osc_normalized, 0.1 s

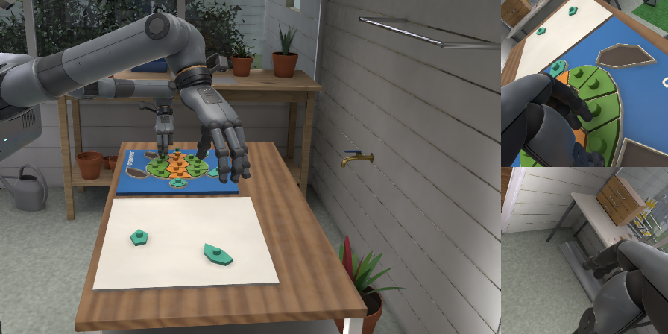R 740 -430 1230, 0 0 -100, 69 -72 0, 96, tips 17 -13 122, 29 106 123, 6 107 125, -18 107 121. L 350 660 862, 1 -3 -100, -33 94 -3, 40, tips 17 -17 123, 26 -74 125, 6 -73 125, -13 -41 62. Base. Camera 871 -1325 1560, -8 93 -35, 99 10 4

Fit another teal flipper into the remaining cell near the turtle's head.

[0.000, 0.000, 0.000, 0.000, 0.000, 0.000, -1.00, 0.000, 0.000, 0.000, 0.000, 0.000, 0.000, 0.000, 0.000, 0.000, 0.000, 0.000, 0.000, 0.037, -0.085, 0.036, 0.001, 0.004, -0.015, 0.20, 0.000, 0.000, 0.000, 0.000, 0.000, 0.000, 0.000, 0.000, 0.000, 0.000, 0.002, 0.008, 0.000, 0.000, 0.000]
